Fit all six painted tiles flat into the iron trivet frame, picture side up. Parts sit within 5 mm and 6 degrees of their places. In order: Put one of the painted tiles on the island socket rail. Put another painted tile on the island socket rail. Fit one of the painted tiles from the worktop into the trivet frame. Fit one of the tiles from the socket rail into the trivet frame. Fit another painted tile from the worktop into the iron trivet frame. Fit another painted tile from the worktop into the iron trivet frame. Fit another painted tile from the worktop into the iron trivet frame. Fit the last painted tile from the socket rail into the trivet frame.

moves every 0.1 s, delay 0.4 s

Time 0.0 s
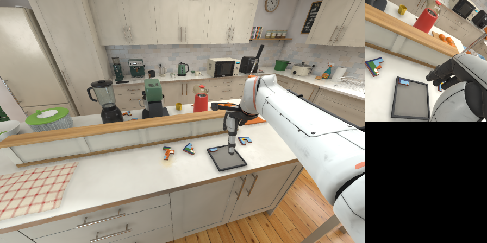C532 R550599370500600500515500599136t521485675i530648677m506649678r482650673l460647646e541540234 E509532

hold
E508500
E530500
E561500
E594499
E621499
E640499
R500500499 E648499
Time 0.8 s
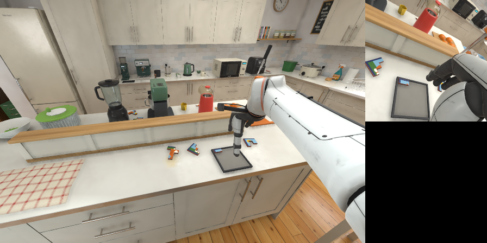C532 R560599367500600500522500598136t521485675i530648677m506649678r482650673l460647646e541540231 E513532

E643499
E627499
E600499
E566499
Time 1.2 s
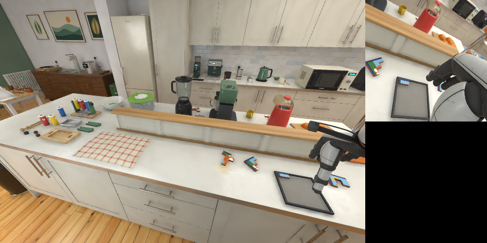C532 R620599318500600499567500574136t521485675i530648677m506649678r482650673l460647646e537540210 E542532

hold
R500499499
hold
hold
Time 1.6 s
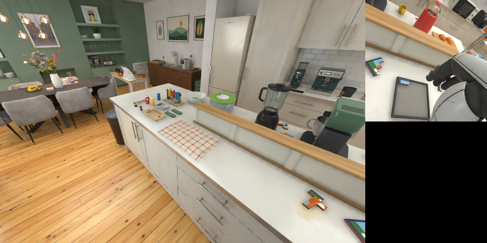C531 R650600244500600499595500530136t521485675i530648677m506649678r482650673l460647646e523540193 E573532

hold
hold
hold
E494501
E479501
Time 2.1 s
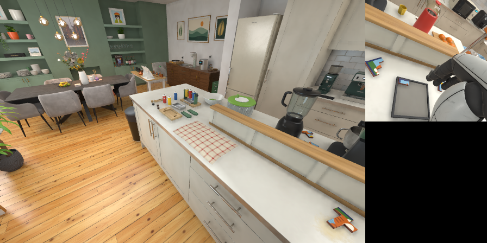C531 R651599232500600499597500522136t521485675i530648677m506649678r482650673l460647646e520541191 E577531

E456501
E429501
E403502
E379503
E359503
E343503
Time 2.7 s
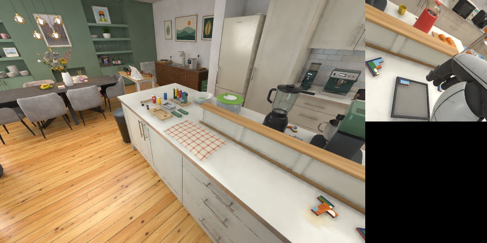C531 R649599249500600499594500533136t521485675i530648677m506649678r482650673l460647646e524540194 E571532

E332504
E325504
E324504
E328504
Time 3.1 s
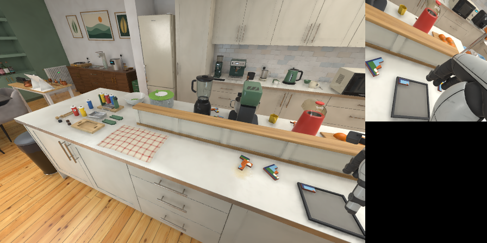C532 R618599322500600499565500576136t521485675i530648677m506649678r482650673l460647646e538540211 E541532

E336504
E350503
E368503
E390502
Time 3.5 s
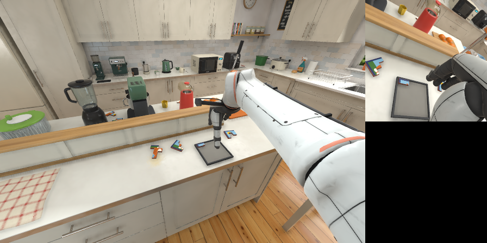C533 R521599378501600500495500600136t521485675i530648677m506649678r482650673l460647646e538540242 E497533

E415502
E442501
hold
hold
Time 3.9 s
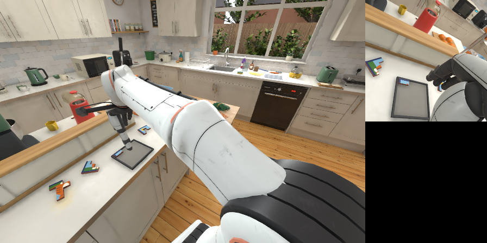C534 R426598361501600500436500577136t521485675i530648677m506649678r482650673l460647646e522539263 E460534

hold
hold
hold
hold
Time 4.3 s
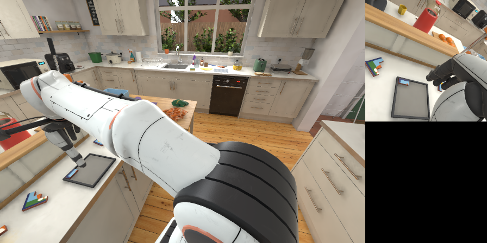C534 R395598338501600500419500558136t521485675i530648677m506649678r482650673l460647646e512539268 E446534

hold
R508504506500502500500
R517509513500504500500
R527513521500506500500
R532516525500508500500
R535518528500509500500
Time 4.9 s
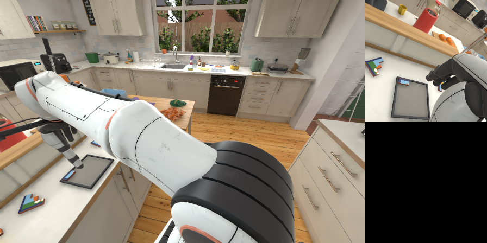C534 R394598338501600500418500558136t521485675i530648677m506649678r482650673l460647646e512539268 E446534

R537519529500509500500
R537519529501509500500
R537520529501509499500
R537519529501509499500
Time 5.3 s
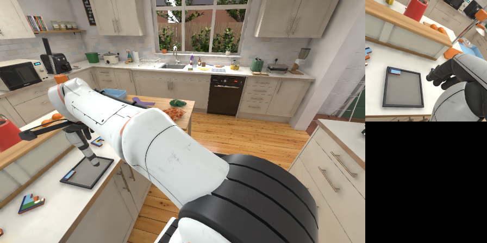C534 R406605347500600500425500566136t521484675i530648677m506649678r482650673l460647646e514540264 E446534

R536519529501509499500
R537519529501509499500
R536520528500509499500
R536519528501509499500
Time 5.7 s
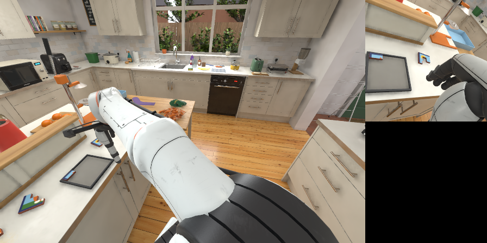C534 R422613360499600499434500575136t521484675i530648677m506649678r482650673l460647646e513541258 E446534

R536519529501509499500
R535518528501509499500
R532518525501508499500
R525514520501506499500
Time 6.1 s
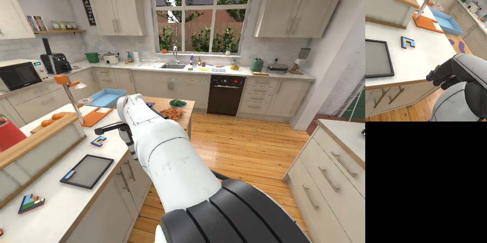C534 R438622372499600499445500584136t521484675i530648677m506649678r482650673l460647646e508541257 E446534

R519510515501505499500
R509504507
R503501502
R500499500
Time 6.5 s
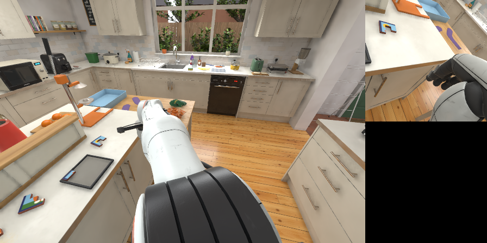C534 R452630383499600499456500590136t521484675i530648677m506649678r482650673l460647646e503539260 E446534

R500499500500500499500
hold
hold
hold
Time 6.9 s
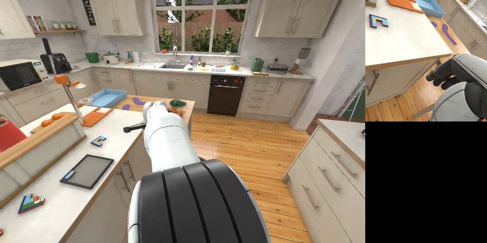C534 R456632386499600500459500591136t521484675i530648677m506649678r482650673l460647646e501539262 E446534

R500500499 B500498500
B500495501
B500492501
B501488502
B501484502
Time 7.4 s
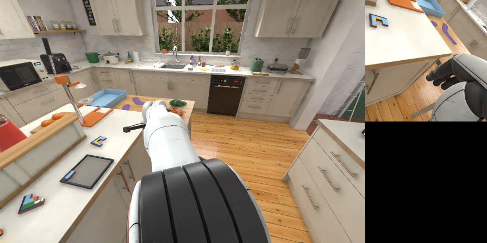C534 R456631386500600500459500591136t521484675i530648677m506649678r482650673l460647646e501539263 E446534

R500500501 B501481502
B501478503
B501474503
B501471504
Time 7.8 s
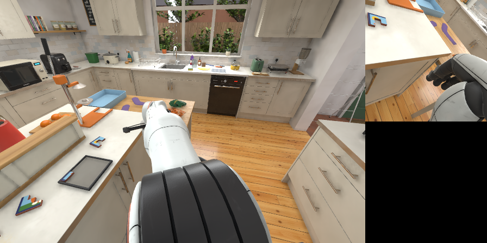C534 R456631386500600500459500591136t521484675i530648677m506649678r482650673l460647646e501539263 E446534

B501468504
B501465504
B502462505
B502459506
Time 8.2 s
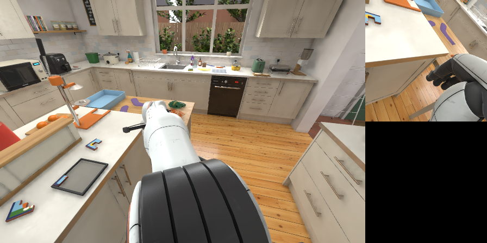C534 R456631386500600500459500591136t521484675i530648677m506649678r482650673l460647646e501539263 E446534

B502456506
B502453506
B502451506
B502448506
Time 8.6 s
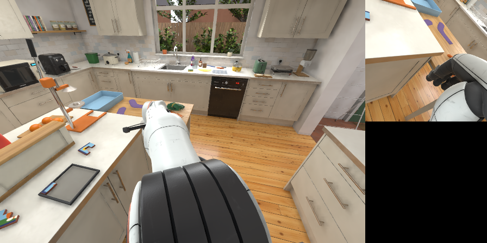C534 R456631386500600500459500591136t521484675i530648677m506649678r482650673l460647646e501539263 E446534

B502444507
B503442508
B503440508
B503439507
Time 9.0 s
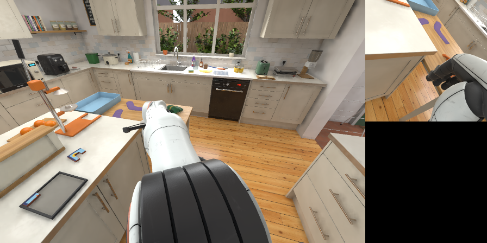C534 R456631386500600500459500591136t521484675i530648677m506649678r482650673l460647646e501539263 E446534

B503436508
B503435509
B503432509
B503432508
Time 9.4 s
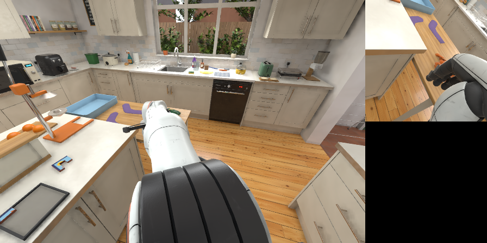C534 R455632386500600500459500591136t521484675i530648677m506649678r482650673l460647646e501539262 E446534

B503429509
B503429509
B503428509
B504426510
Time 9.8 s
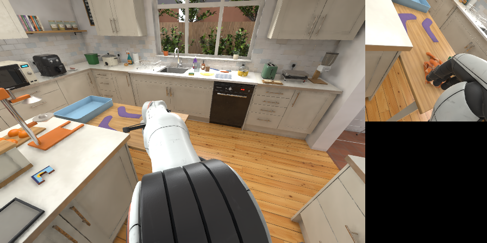C534 R455632386500600500459500591136t521484675i530648677m506649678r482650673l460647646e501539262 E446534

B504425510
B504425510
B503425509
B503424509
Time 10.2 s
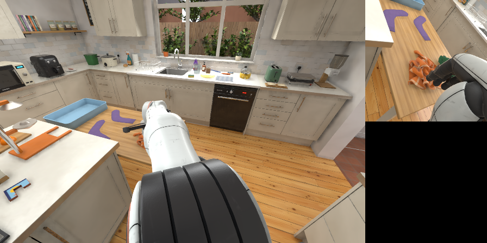C534 R456631386500600500459500591136t521484675i530648677m506649678r482650673l460647646e501539263 E446534

B504422510
B504424510
B504424510
B503425510
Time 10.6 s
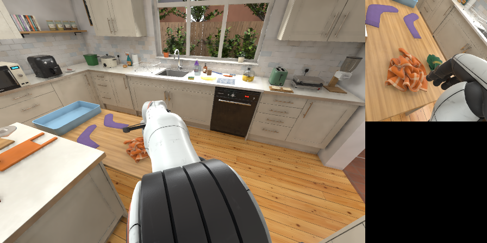C534 R455632386500600500459500591136t521484675i530648677m506649678r482650673l460647646e501539262 E446534

B503425510
B503426509
B504426509
B504427509
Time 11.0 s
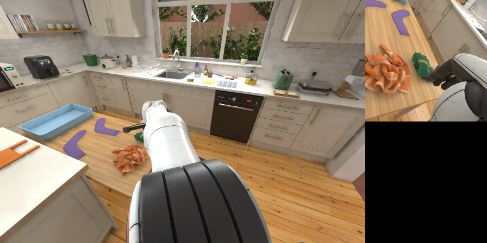C534 R456631386500600500459500591136t521484675i530648677m506649678r482650673l460647646e501539263 E446534

B504427510
B503428509
B503430509
B503433509
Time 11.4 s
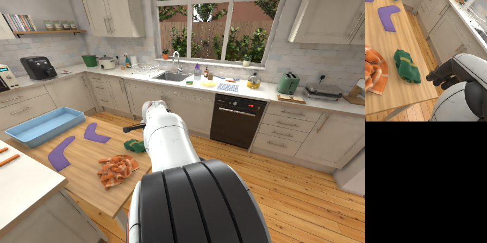C534 R455631386500600500459500591136t521484675i530648677m506649678r482650673l460647646e501539262 E446534

B503434509
B503435508
B503437508
B503439508
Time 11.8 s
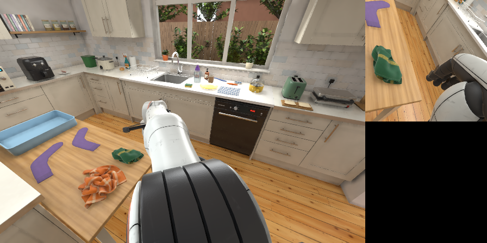C534 R455632386500600500459500591136t521484675i530648677m506649678r482650673l460647646e501539262 E446534

B503441508
B502444507
B502447507
B502448506
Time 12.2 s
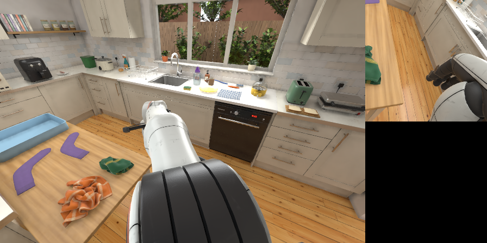C534 R455632386500600500459500591136t521484675i530648677m506649678r482650673l460647646e501539262 E446534

B502451506
B502454506
B502457506
B502460505
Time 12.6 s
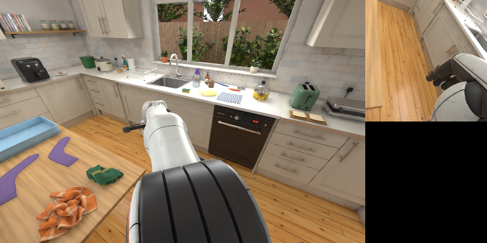C534 R455631386500600500459500591136t521484675i530648677m506649678r482650673l460647646e501539263 E446534

B502462505
B502466504
B501469504
B501473503
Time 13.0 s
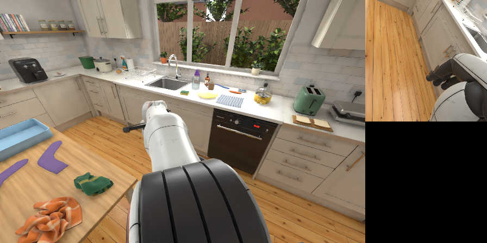C534 R455631386500600500459500591136t521484675i530648677m506649678r482650673l460647646e501539262 E446534

B501476503
B501480503
B501482503
B500486502
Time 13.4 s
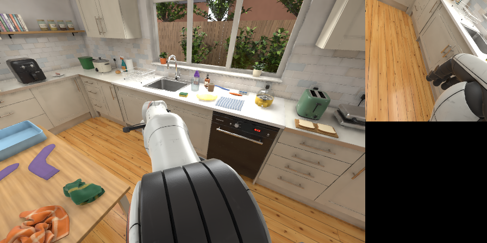C534 R455632386500600500459500591136t521484675i530648677m506649678r482650673l460647646e501539262 E446534

B500490501
B500493501
hold
B500498501
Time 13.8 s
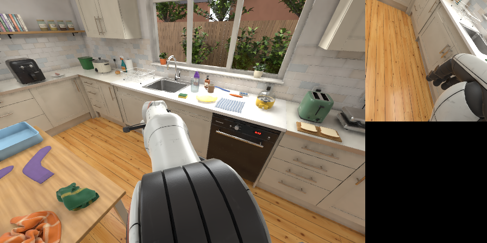C534 R455631386500600500459500591136t521484675i530648677m506649678r482650673l460647646e501539263 E446534

B501495504
B501490510
B502485515
B503481520
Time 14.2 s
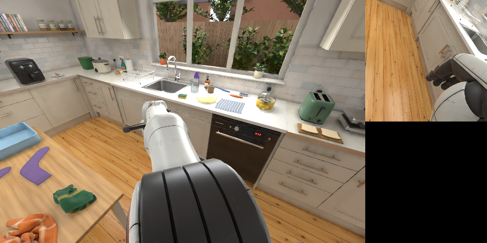C534 R455632386500600500459500591136t521484675i530648677m506649678r482650673l460647646e501539262 E446534

B503476524
B504472528
B505468533
B506463538
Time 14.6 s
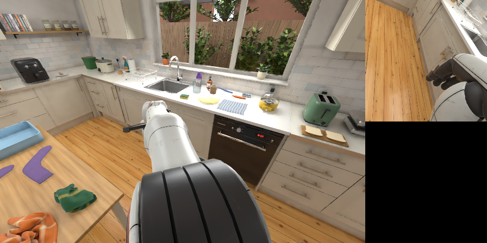C534 R456631386500600500459500591136t521484675i530648677m506649678r482650673l460647646e501539263 E446534

B506459543
B507455546
B507452549
B508447554
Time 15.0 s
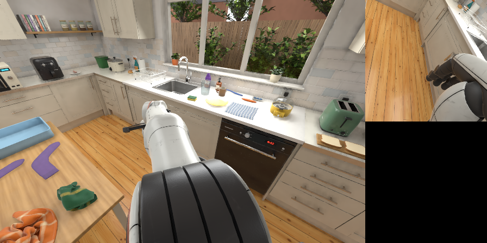C534 R455631386500600500459500591136t521484675i530648677m506649678r482650673l460647646e501539263 E446534

B509445557
B510442560
B511438564
B511436565
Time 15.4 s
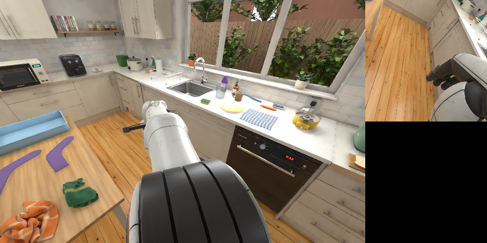C534 R456631386500600500459500591136t521484675i530648677m506649678r482650673l460647646e501539263 E446534

B512435567
B512433570
B513430573
B513428574
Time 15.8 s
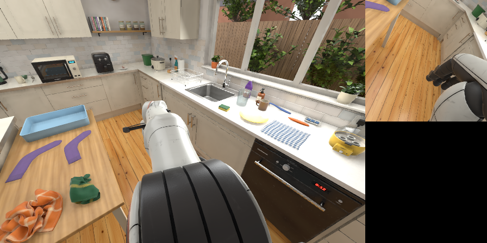C534 R455631386500600500459500591136t521484675i530648677m506649678r482650673l460647646e501539263 E446534

B514427576
B514427576
B513427575
B513426577
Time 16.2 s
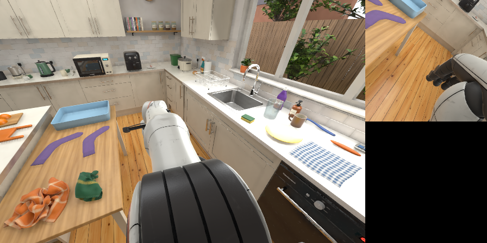C534 R455631386500600500459500591136t521484675i530648677m506649678r482650673l460647646e501539263 E446534

B514427576
B514426576
B513428575
B513430573
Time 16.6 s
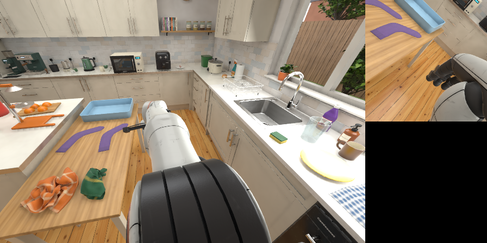C534 R456631386500600500459500591136t521484675i530648677m506649678r482650673l460647646e501539263 E446534

B513429574
B512431570
B512433569
B512435568
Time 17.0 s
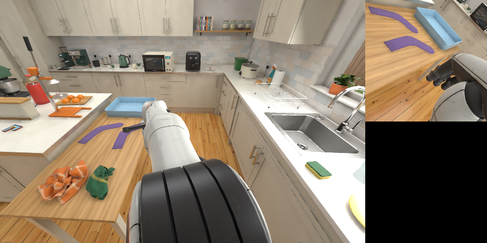C534 R455632386500600500459500591136t521484675i530648677m506649678r482650673l460647646e501539262 E446534

B511438565
B510441560
B509444557
B509446556
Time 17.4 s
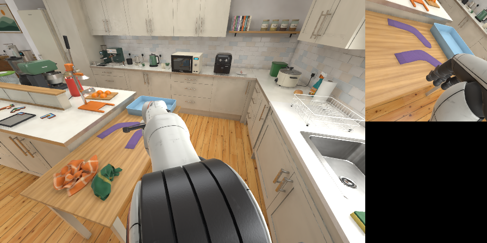C534 R455631386500600500459500591136t521484675i530648677m506649678r482650673l460647646e501539263 E446534

B508451551
B507454548
B506458543
B506461540
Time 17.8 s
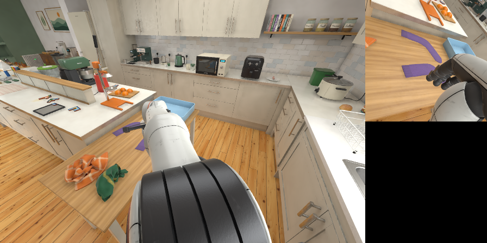C534 R455631386500600500459500591136t521484675i530648677m506649678r482650673l460647646e501539263 E446534

B505465536
B504470531
B504475526
B503479522
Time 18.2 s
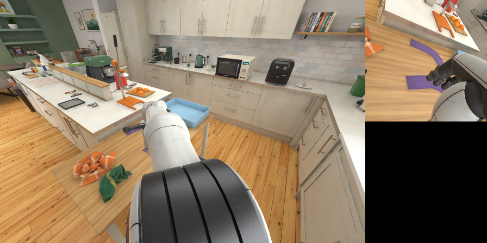C534 R455632386500600500459500591136t521484675i530648677m506649678r482650673l460647646e501539262 E446534

B502483517
B501489511
B501494507
B500497503
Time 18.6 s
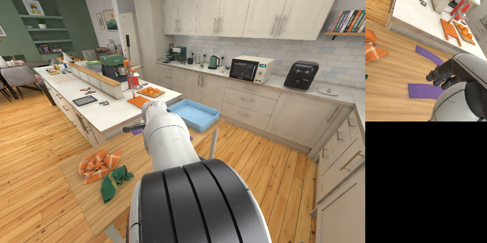C534 R455631386500600500459500591136t521484675i530648677m506649678r482650673l460647646e501539262 E446534

B500497501
B499495500
B498491501
B497487502
